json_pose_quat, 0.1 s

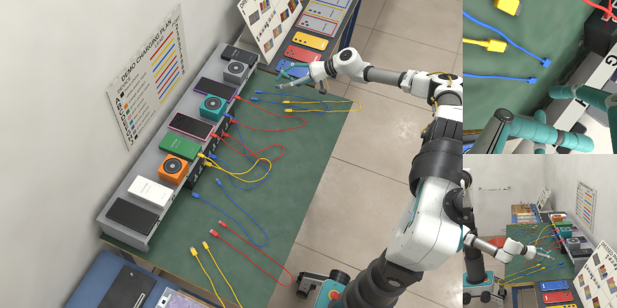R 591 -588 70, 80 26 -54, 52 17 84, 49, tips 0 53 154, 17 10 199, -17 10 199. Base. Camera 223 572 1385, 25 -49 -83, -90 -44 -1
{"arm": {"position": [0.591, -0.588, 0.070], "rotation": [0.279, 0.515, 0.711, 0.388], "gripper": 0.049, "thumb": [0.000, 0.053, 0.154], "index": [0.017, 0.010, 0.199], "middle": [-0.017, 0.010, 0.199]}, "base": [0.000, 0.000, 0.000]}

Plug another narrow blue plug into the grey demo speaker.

{"arm": {"position": [0.625, -0.579, 0.048], "rotation": [0.280, 0.514, 0.713, 0.387], "index": [0.018, 0.010, 0.199]}}
